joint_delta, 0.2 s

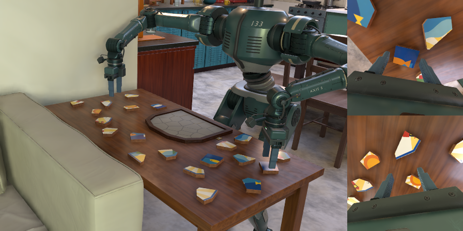R joints 97 75 -115 96 -90 72 87, 423 -439 78, 0 1 -100, -91 -41 0, 59. L joints 84 69 -107 109 80 -69 -3, 401 341 40, 1 0 -100, -71 -71 0, 73. Torso joints 319. Base. Camera 1445 884 605, -68 -64 -35, -70 72 5

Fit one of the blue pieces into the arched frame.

R467505503443506472659500 B500500500
